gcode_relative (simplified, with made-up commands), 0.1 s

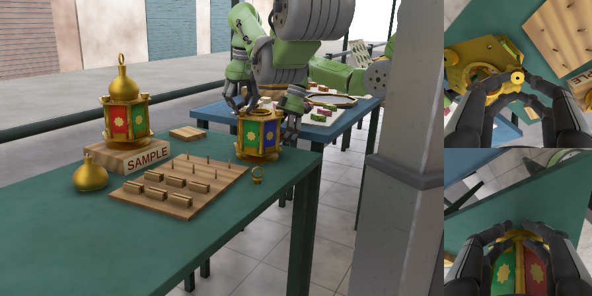R 491 -45 41, -7 37 -93, -98 -18 0, 16, tips 19 -16 146, 18 16 147, -18 17 146, -18 -16 146. L 477 111 162, 12 -1 -99, 7 100 -1, 17, tips 18 15 146, 18 -17 146, -18 -6 142, -18 6 142. Base. Camera -495 582 422, 87 -37 -34, -39 -92 0

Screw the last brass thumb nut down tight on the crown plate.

T2 G91 G1 X-1.4 Y-2.9 Z0.0 A0.1 B0.1 C-11.3 S1.5
T2 M100 (thumb) 0.3 2.1 1.2
T2 M100 (index) 0.0 -1.2 0.1
T2 M100 (middle) 0.0 -1.2 0.3
T2 M100 (ring) 0.0 1.2 0.3
